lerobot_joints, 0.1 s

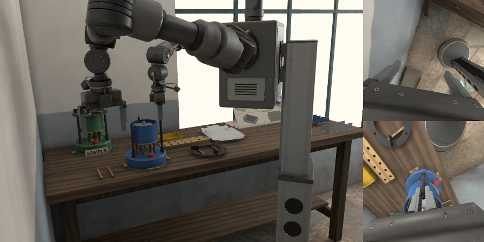R joints 99 18 -111 105 -71 4 148, 494 -137 228, 0 0 -100, -46 89 0, 10. L joints 124 58 -124 121 -77 12 112, 430 402 321, 0 0 -100, -61 -79 0, 110. Torso joints 855. Base. Camera -123 1188 582, 35 -90 -25, -94 -35 -3
{"right_j1.pos": 99.4, "right_j2.pos": 18.4, "right_j3.pos": -111.0, "right_j4.pos": 104.9, "right_j5.pos": -70.6, "right_j6.pos": 4.1, "right_j7.pos": 148.0, "right_grip.pos": 9, "left_j1.pos": 123.9, "left_j2.pos": 57.6, "left_j3.pos": -124.3, "left_j4.pos": 121.3, "left_j5.pos": -77.0, "left_j6.pos": 12.2, "left_j7.pos": 112.2, "left_grip.pos": 100, "t1.pos": 854.5, "forward.pos": 0.0, "left.pos": 0.0, "turn_left.pos": 0.0}

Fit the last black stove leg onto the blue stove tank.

{"right_j1.pos": 98.6, "right_j2.pos": 18.7, "right_j3.pos": -111.1, "right_j4.pos": 104.8, "right_j5.pos": -70.0, "right_j6.pos": 3.5, "right_j7.pos": 147.6, "right_grip.pos": 0, "left_j1.pos": 123.8, "left_j2.pos": 57.7, "left_j3.pos": -124.3, "left_j4.pos": 121.3, "left_j5.pos": -77.0, "left_j6.pos": 12.2, "left_j7.pos": 112.2, "left_grip.pos": 100, "t1.pos": 854.6, "forward.pos": -0.1, "left.pos": 0.0, "turn_left.pos": 0.0}
